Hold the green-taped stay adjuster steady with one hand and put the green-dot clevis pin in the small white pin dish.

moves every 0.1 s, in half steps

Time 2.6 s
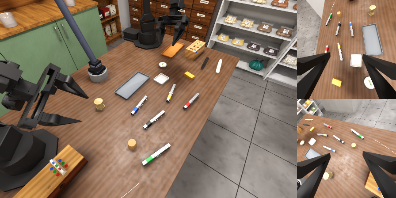C550 R453580304563576516493527404066 L517585396480580443424524560066

R504490501501500496474 L501484496496500499500
R506492499504504499500
R510494497508510501500
R520500491519522507500
R529504484531536512500
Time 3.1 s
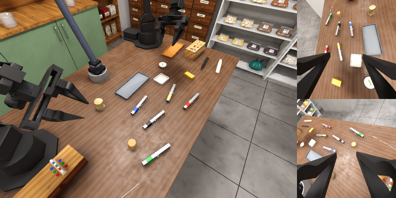C550 R454582303561577517486531406040 L517585396480580443424524561066

R540508475544552518500
R551512469553566524500
R558516464561576529500
R562520460563582529500
R564524461563584529500
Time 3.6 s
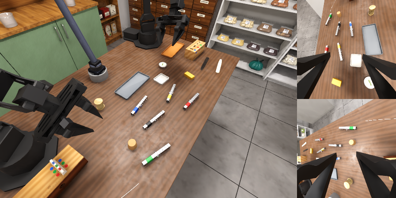C550 R463588297553583519438553442040 L517585396480580443424524561066

R568526461561584529500
R572528460559584528500
R573526456556586530500
R571530455554586530500
R569532457554586530500
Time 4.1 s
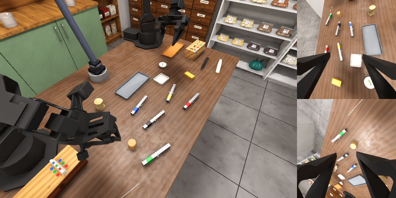C550 R475597289545586524411544511040 L517585396480580443424524561066

R571536457553586528500
R575538454551586527500
R579540455547584527500
R581544455543578524500
R578548463536564519500
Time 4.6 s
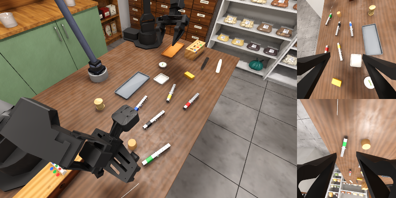C550 R487609282540587528429510570040 L517585396480580443424524561066

R571554468525546512500
R560546476514528504500
R547534482506516499500
R534514487
hold
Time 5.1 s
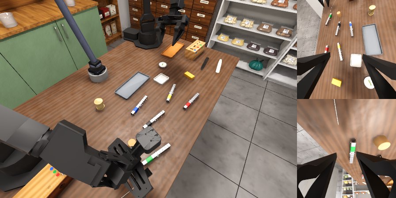C550 R495619279539587530441499581040 L517585396480580443424524561066

hold
R515486494
hold
R513486496
R512490502501502494500
R510500512503504494500
R509516525505506497500
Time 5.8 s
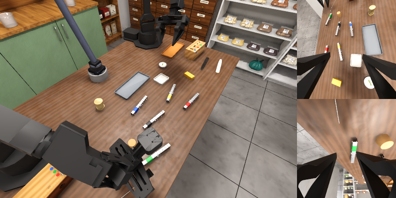C550 R496619279541586530442499582040 L517585396480580443424524561066

R505536539505506497500
R506550545504504499500
R508550542
R510544532
R509532521
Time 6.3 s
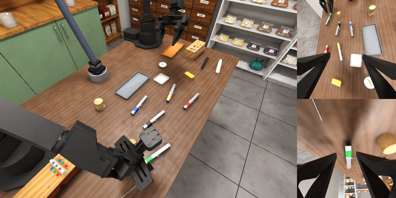C550 R497629286542586530445497583040 L517585396480580443424524561066

R508522513
R507510509
hold
hold
hold
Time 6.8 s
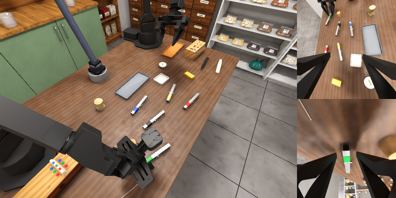C550 R498632287542586530445497584040 L517585396480580443424524561066

R503496505500500498460 L501482496494500497460
R503498505 L501482496494500497460
R501500504 L501482496494500497461
R501500504 L501484496
L501484496494502499500
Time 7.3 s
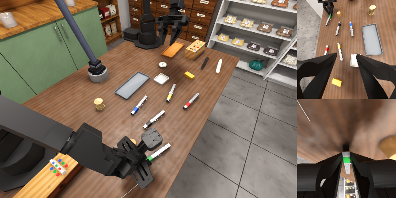C550 R498633287542585530445497584014 L517585396480580443424524560036

R501496504500498498500 L501486494494504499500
L501488492494508499500
L505490491494510497500
L508490487494510497500
L510488483494512497500
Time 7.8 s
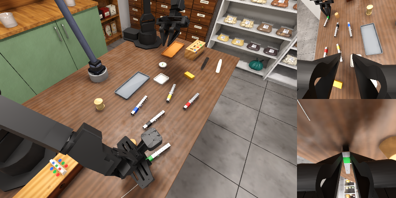C550 R498633287542585531445497584014 L517586396477580444428525565024

L511488481492512499500
R501484504 L511488481492512499500
R503470507 L511490481492512499500
R505440519 L509490479492512497500
R511406536499496494500 L509490479492512497500
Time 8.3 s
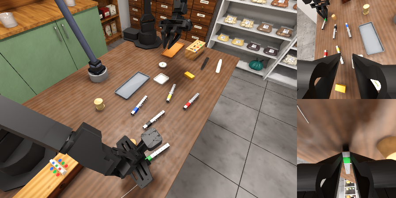C550 R496632288540586531446495584014 L517587394472579445434526571024

R529376567496488487500 L507490479492512497500
R541366597491476479500 L507490481494512499500
R544382619486462472500 L507490481494512499500
R542400631483450465500 L507490481492512499500
R540416633481442461500 L509490481492512497500
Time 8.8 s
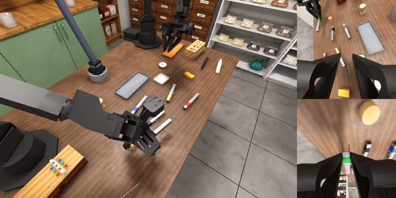C550 R500616305541585533432503574014 L517589391468579448441527576024

R539426627480438457500 L509490481492510497500
R539434621480436455500 L509490479492510497500
R538444614480434453500 L509492477492510497500
R537454610480434453500 L509492477492510499500
R535464608480434453500 L507492477492510499500
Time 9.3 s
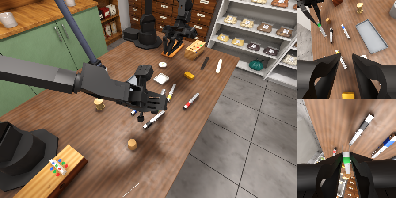C550 R506609328545579541412533533014 L517592388464578449448528581024

R537466606482436453500 L507492477492510499500
R539466607483436451500 L508494475494510497500
R539466607485436451500 L506496475494508497500
R537468608485436449500 L504498474494506497500
R534470606487438450500 L499498476
